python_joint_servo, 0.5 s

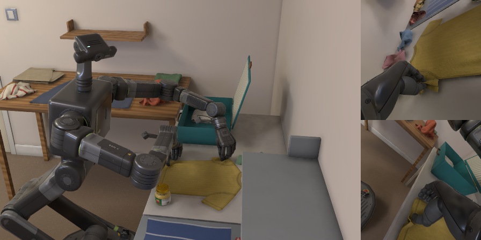R joints 83 18 -91 107 76 -51 -1, 363 104 15, 0 1 -100, 0 100 1, 49, tips 15 11 123, 21 76 125, 4 75 125, -13 75 121, -27 77 110. L joints 81 40 -79 77 95 -53 -29, 599 159 17, 0 -1 -100, -52 86 -1, 0, tips 16 -40 125, 22 -54 126, 3 -48 126, -12 -47 122, -27 -49 109. Torso joints 207. Base. Camera 636 -1375 951, -13 89 -44, 99 15 0
right.servo_j([1.448, 0.312, -1.591, 1.867, 1.324, -0.895, -0.014])
right.gripper.move(0.049)
right.move_thumb(0.015, 0.011, 0.123)
right.move_index(0.021, 0.076, 0.125)
right.move_middle(0.004, 0.075, 0.125)
right.move_ring(-0.013, 0.075, 0.121)
right.move_little(-0.027, 0.077, 0.110)
left.servo_j([1.414, 0.700, -1.385, 1.348, 1.656, -0.928, -0.503])
left.gripper.move(0.000)
left.move_thumb(0.016, -0.040, 0.125)
left.move_index(0.022, -0.054, 0.126)
left.move_middle(0.003, -0.048, 0.126)
left.move_ring(-0.012, -0.047, 0.122)
left.move_little(-0.027, -0.049, 0.109)
torso.move(0.207)
base.move(0.000, 0.000, 0.000)

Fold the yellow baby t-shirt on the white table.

right.servo_j([1.464, 0.291, -1.602, 1.852, 1.330, -0.885, -0.004])
right.gripper.move(0.041)
right.move_thumb(0.015, 0.019, 0.124)
right.move_index(0.021, 0.075, 0.125)
right.move_ring(-0.013, 0.074, 0.122)
left.servo_j([1.412, 0.700, -1.387, 1.345, 1.655, -0.927, -0.504])
left.gripper.move(0.001)
left.move_thumb(0.021, -0.082, 0.101)
left.move_index(0.018, -0.029, 0.114)
left.move_middle(0.005, -0.036, 0.118)
